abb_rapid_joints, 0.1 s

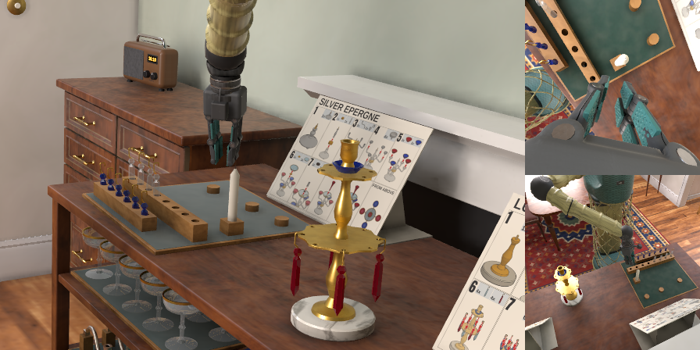R joints 103 39 55 107 89 52 20, 732 -129 208, 12 13 -98, 73 -69 0, 22. Torso joints 848. Base. Camera -111 -1728 657, 49 83 -26, 87 -49 7
MoveAbsJ [103.4,39.0,55.2,107.2,89.0,52.2,19.8], vmax, fine, tool0;
g_MoveTo 22.0;
Set_torso [847.5];
Set_base [0.0,0.0,0.0];

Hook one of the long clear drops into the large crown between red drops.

MoveAbsJ [103.5,35.5,55.1,111.0,80.8,49.9,41.1], vmax, fine, tool0;
